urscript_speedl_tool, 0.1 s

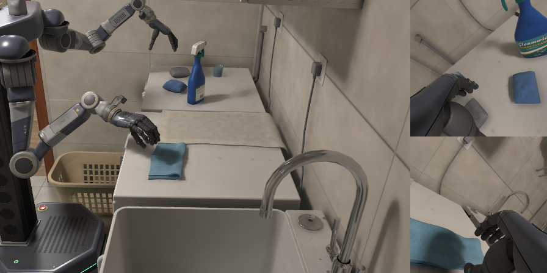R -153 676 1203, 55 80 -24, 71 -60 -37, 49, tips 15 15 124, 21 79 126, 4 79 125, -13 80 122, -28 82 109. L -176 566 1936, 0 100 0, -100 0 -4, 96, tips 15 12 123, 21 -106 124, 4 -106 125, -13 -107 122, -28 -104 102. Camera 744, 2 47 88, 100 -5 0

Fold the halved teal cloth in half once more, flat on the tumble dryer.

speedl(in_tool([0.018, 0.018, 0.004, 0.08, -0.44, 0.65]), a=5) # right
rq_move(124) # right
set_thumb([0.000, 0.000, 0.000]) # right
set_index([0.000, 0.000, 0.000]) # right
set_middle([0.000, 0.000, 0.000]) # right
set_ring([0.000, 0.000, 0.000]) # right
set_little([0.000, 0.000, 0.000]) # right
speedl(in_tool([0.000, 0.000, 0.000, 0.00, 0.00, 0.00]), a=5) # left
rq_move(0) # left
set_thumb([0.000, 0.000, 0.000]) # left
set_index([0.000, 0.000, 0.000]) # left
set_middle([0.000, 0.000, 0.000]) # left
set_ring([0.000, 0.000, 0.000]) # left
set_little([0.000, 0.000, 0.000]) # left
